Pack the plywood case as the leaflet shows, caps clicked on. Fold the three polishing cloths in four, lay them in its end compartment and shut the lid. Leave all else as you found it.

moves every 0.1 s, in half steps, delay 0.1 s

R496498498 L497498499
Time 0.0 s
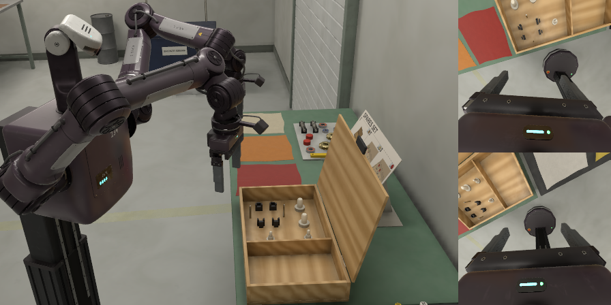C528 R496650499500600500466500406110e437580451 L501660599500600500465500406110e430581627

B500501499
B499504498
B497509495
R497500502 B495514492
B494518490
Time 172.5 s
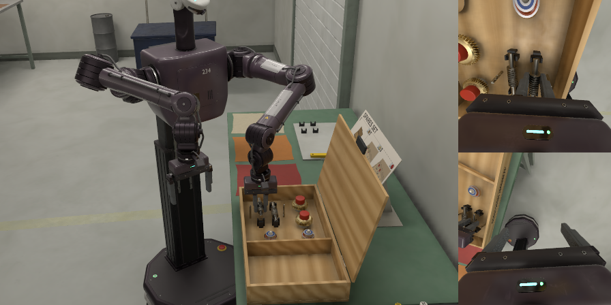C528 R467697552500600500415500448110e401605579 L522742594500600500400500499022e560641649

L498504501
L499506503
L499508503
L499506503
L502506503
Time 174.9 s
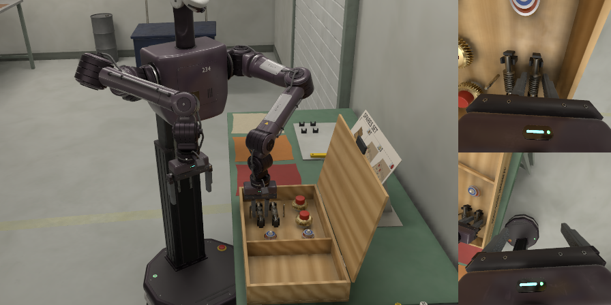C528 R467697552500600500415500447110e401604579 L522747594500600500400500498032e559643648

L499468503
L500450504
L504438507
L516434525498506501500
L533440548500512500500
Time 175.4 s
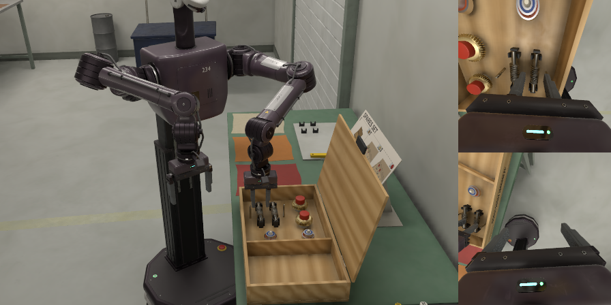C528 R467697552500600500415500447110e401604579 L522735595500600500400500499038e561638650

L547462567500518500500e545466557
L555486579500522500500
L557498582500526500500
L557498582500530500500
L555496579500530500500
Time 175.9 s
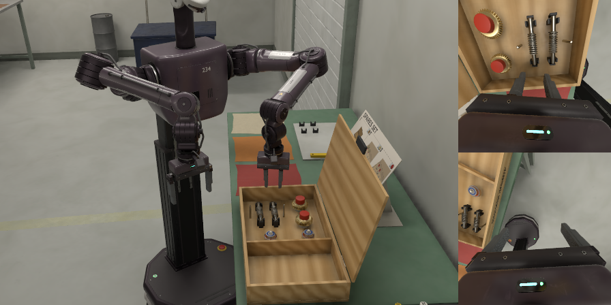C528 R467697552500600500415500447110e401604579 L536728614500600499402500519038e574631668

L551498577502530499500e529490576
L547498574502532499500
L545498571500532500500
L542498570501532502500
L541498569502532499500
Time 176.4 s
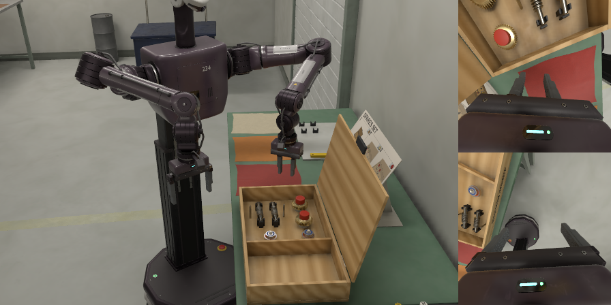C528 R467697552500600500415500447110e401604579 L550728635500600499412500548038e583629692

L537498566502530499500
R498498501 L537498566500530500500
L537498566500532500500
L533498567500532500500
L531500568502532499500
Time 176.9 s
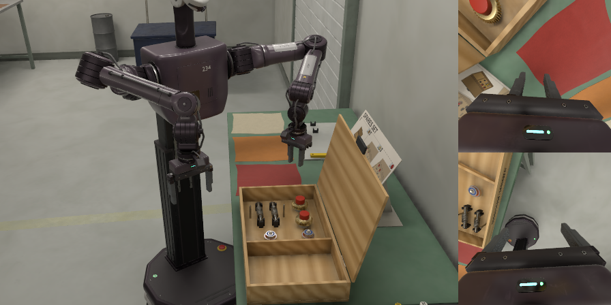C528 R467697552500600500415500447110e401604579 L561727653500600499431500572038e583632717

L533500567501532497500
L535500570500530500500
L537500574500530500500
L540498574500532500500
L540498574500532500500e456514568
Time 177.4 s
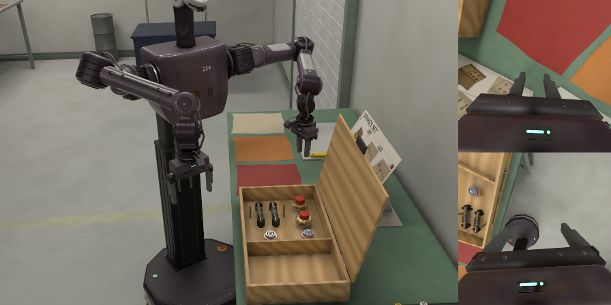C528 R467697552500600500415500447110e401604579 L571728673500600499455500589038e574640742

L543500572502532499500e460492556
Re507498500 L548500572502532499500e462480545
Re506498501 L551500569499532498500e467470537
L555502572499532498500e469464529
L559502571500530500500e476468522
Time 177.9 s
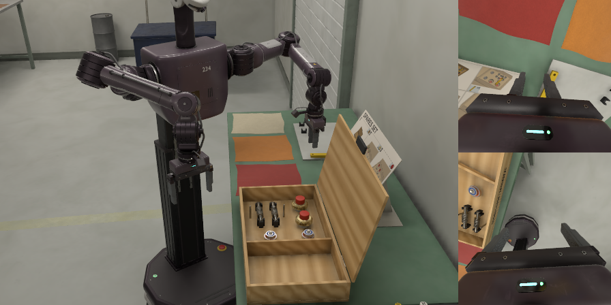C528 R467697552500600500415500447110e402604579 L585728693500600500484500599038e561638758

L560508569502526499500
L552526559501520497500
L539542546499514498500
L520552528
L506552510
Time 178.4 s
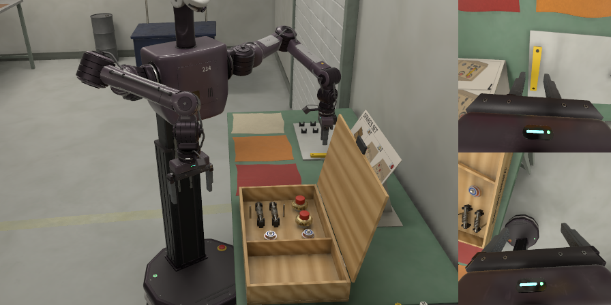C528 R467697552500600500415500447110e402604579 L599736709500600500503501600038e557633761

L499542503
L497528499
L496514500
hold
hold
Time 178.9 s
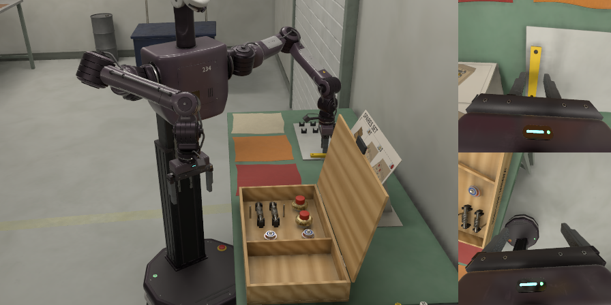C528 R467697552500600500415500447110e401604579 L599745710500600500503500600038e560634758

hold
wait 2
L496498498
hold
L496498498
hold
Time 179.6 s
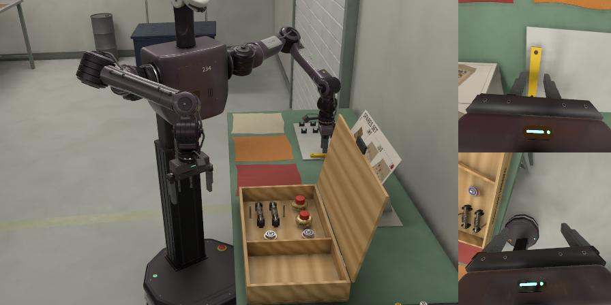C528 R467697552500600500415500448110e402604579 L599745710500600500503500600038e560634758

hold
hold
L498502501
L498508501
L497514502
L498516504
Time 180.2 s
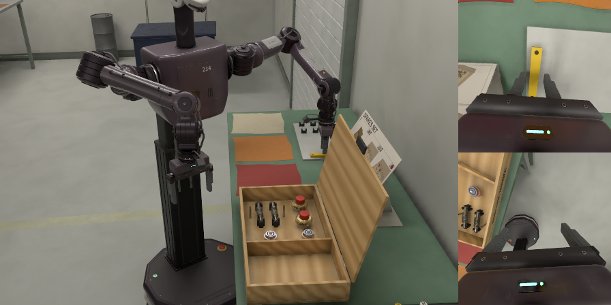C528 R467697552500600500415500447110e401604579 L599746709500600500503500600038e561634758

L498518501
L498516501
L498512501
L498508501
hold
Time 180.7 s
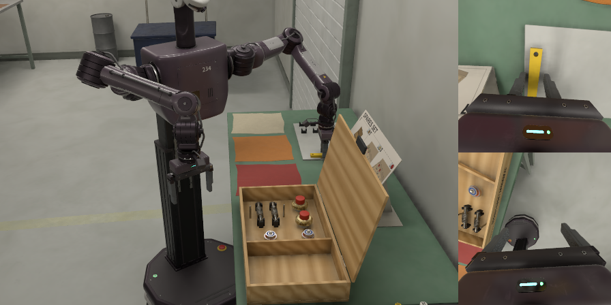C528 R467697552500600500415500447110e401604579 L599750710500600500503500600038e563634756

hold
hold
L496498500500500500462
hold
L498498501
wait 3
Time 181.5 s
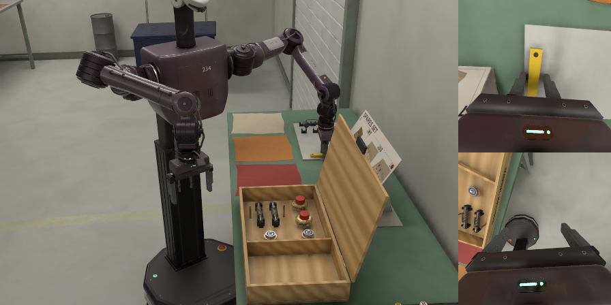C528 R467697552500600500415500448110e401604579 L599751710500600500503500600031e563635756

hold
hold
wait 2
L497484499
L497468499e489504512
L498450501
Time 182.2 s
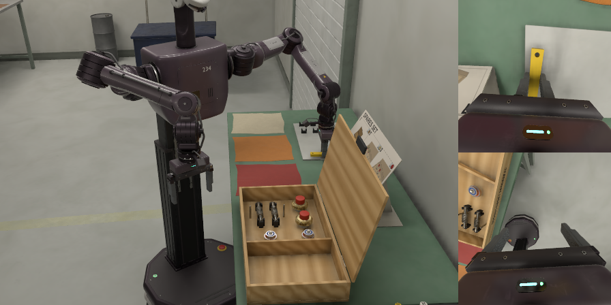C528 R468697552500600500415500447110e401604579 L599749710500600500503500600021e563634756

L496436500
L487424491
L476420477
L458440456
L443466439
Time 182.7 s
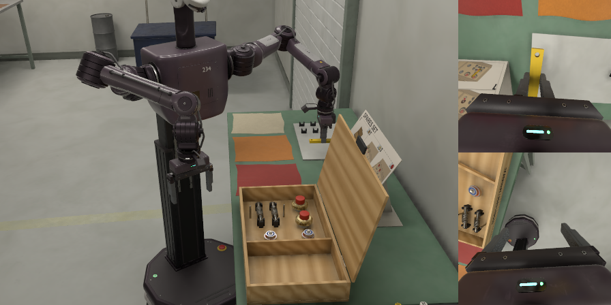C528 R467697552500600500415500448110e401604579 L596730706500600499503501600021e556633762

L436484429
L435492427
L435496427501498502500
L437496426
L440494424
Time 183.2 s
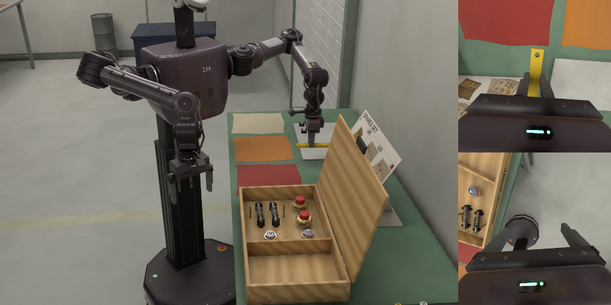C528 R467697552500600500415500447110e402604579 L579727686500600500502500600021e563634755

L442496423
L444498419500498500500
L446496418
L449496419
L449498419499498498500e536512397
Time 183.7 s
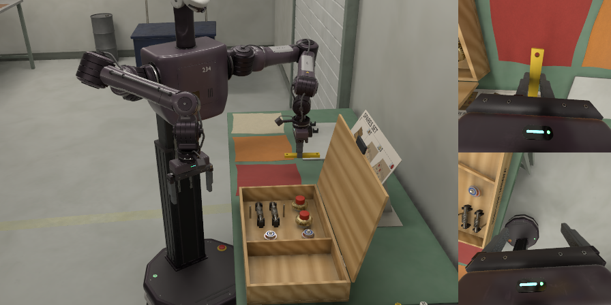C528 R467697552500600500415500447110e401604579 L564726663500600501501499600021e577641735

L449498419e528502387
L448496417498498501500e519490384
L446498418e511478382
Re503504498 L450498418e501466381
L450498421499498498500e488462384
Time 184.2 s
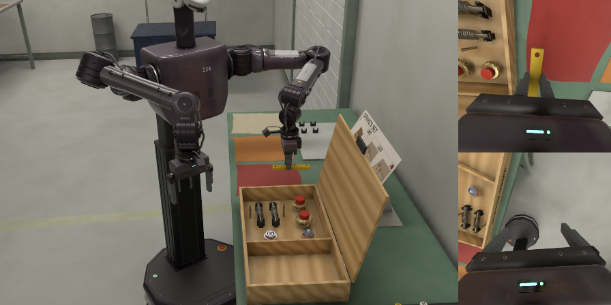C528 R467697552500600500415500448110e401604579 L550726640499600500500500600021e584640705

L447498420e477456385
L449498419e468462390
L450498418e462476399
L450502421498498501500e455482406
L449500423e450488413
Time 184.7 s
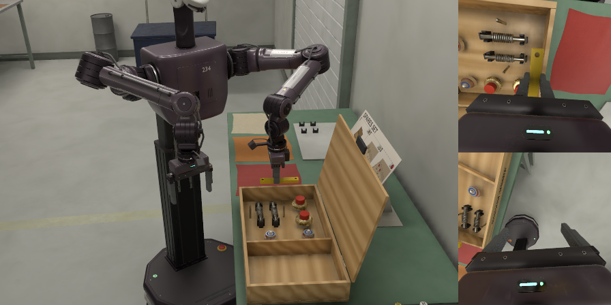C528 R467697552500600500415500448110e401604579 L536727617500600500499500600021e577630674

L453498426e452500424
L457504432e453512433
L469520451e461514449
L478532469e469522463
L490532488
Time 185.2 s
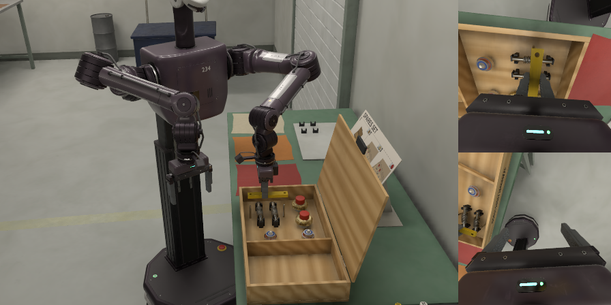C528 R467697551500600500415500448110e401604579 L525730598500600500498500600021e565630655

L497526499
L502514503
hold
hold
hold
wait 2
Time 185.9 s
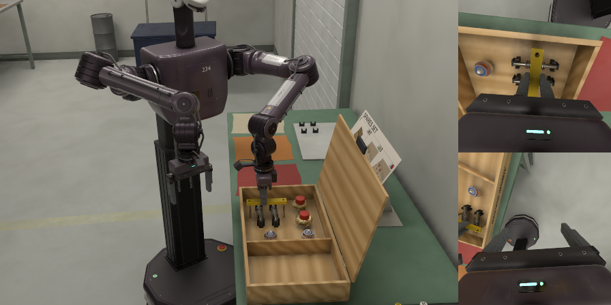C528 R467697552500600500415500448110e401604579 L525735597500600500498500600021e563633652

L502498503
L503498505
hold
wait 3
L502502503
L502504503502498499500
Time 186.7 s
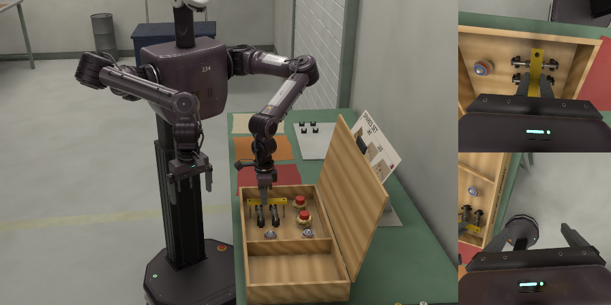C528 R467697552500600500415500447110e401604579 L525735597500600500498500600021e563633652

L501504502
L499504503500500500500
L499506503
L499506503
L499504503
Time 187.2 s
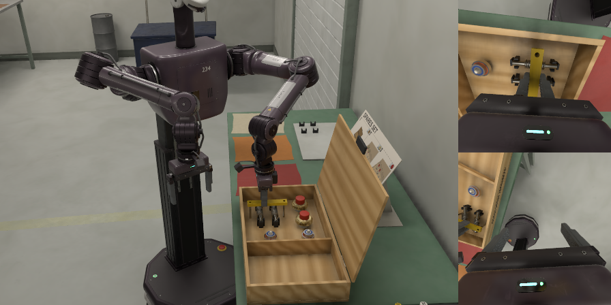C528 R467697551500600500415500447110e401604579 L525736597500600501497499600021e563634652

L500504504
L500506504
L499506503
L501506502
L501506502
